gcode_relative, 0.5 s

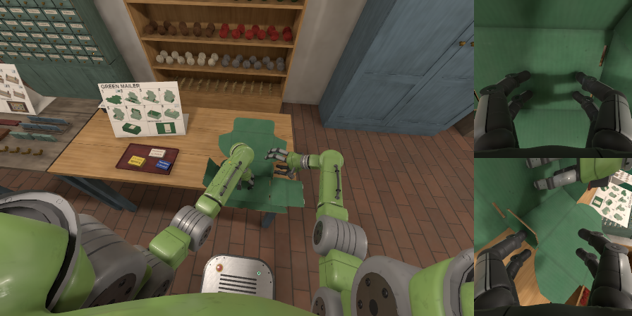R 575 -109 108, 30 74 -60, 23 56 80, 80, tips 18 -48 147, 18 48 147, -18 48 147, -18 -47 147. L 490 36 18, 1 0 -100, 1 100 0, 70, tips 18 43 146, 18 -43 146, -18 -43 147, -18 43 147. Base. Camera 102 8 808, 56 7 -82, 12 -99 0

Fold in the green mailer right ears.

T1 G91 G1 X-71.5 Y-51.9 Z-8.7 A0.8 B-0.2 C12.1 S80.1
T1 M100 (thumb) -0.1 -0.5 0.0
T2 G91 G1 X0.1 Y-0.4 Z-0.1 A0.0 B0.0 C0.0 S74.4
T2 M100 (middle) 0.0 -1.5 0.0
